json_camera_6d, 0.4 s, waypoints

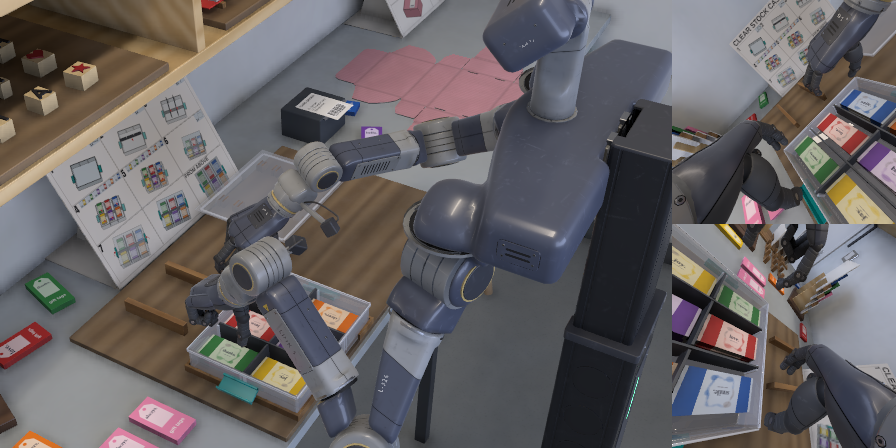R -164 74 1678, -24 62 75, -81 30 -50, 66, tips 15 6 125, 23 88 125, 7 87 126, -10 40 66, -22 39 60. L -180 168 1485, 0 79 62, 75 41 -53, 65, tips 15 -8 124, 24 -89 126, 6 -89 125, -10 -40 66, -21 -39 59. Base. Camera 1188, 0 -79 -62
{"right": {"position": [-0.164, 0.074, 1.678], "rotation": [0.534, 0.725, -0.435, -0.811, 0.295, -0.505], "gripper": 0.066, "thumb": [0.015, 0.006, 0.125], "index": [0.023, 0.088, 0.125], "middle": [0.007, 0.087, 0.126], "ring": [-0.010, 0.040, 0.066], "little": [-0.022, 0.039, 0.060]}, "left": {"position": [-0.180, 0.168, 1.485], "rotation": [0.667, -0.461, 0.585, 0.745, 0.410, -0.526], "gripper": 0.065, "thumb": [0.015, -0.008, 0.124], "index": [0.024, -0.089, 0.126], "middle": [0.006, -0.089, 0.125], "ring": [-0.010, -0.040, 0.066], "little": [-0.021, -0.039, 0.059]}, "base": [0.000, 0.000, 0.000]}

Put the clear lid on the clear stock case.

{"right": {"position": [-0.129, -0.013, 1.800], "rotation": [0.169, 0.749, -0.641, -0.976, 0.039, -0.212], "gripper": 0.066, "thumb": [0.015, 0.006, 0.125], "index": [0.023, 0.088, 0.125], "middle": [0.007, 0.088, 0.126], "ring": [-0.010, 0.040, 0.065], "little": [-0.022, 0.039, 0.060]}, "left": {"position": [-0.190, 0.103, 1.619], "rotation": [0.574, -0.503, 0.646, 0.819, 0.364, -0.444], "gripper": 0.066, "thumb": [0.015, -0.006, 0.124], "index": [0.024, -0.088, 0.126], "middle": [0.006, -0.087, 0.126], "ring": [-0.010, -0.040, 0.066], "little": [-0.021, -0.039, 0.059]}, "base": [0.000, 0.000, 0.000]}
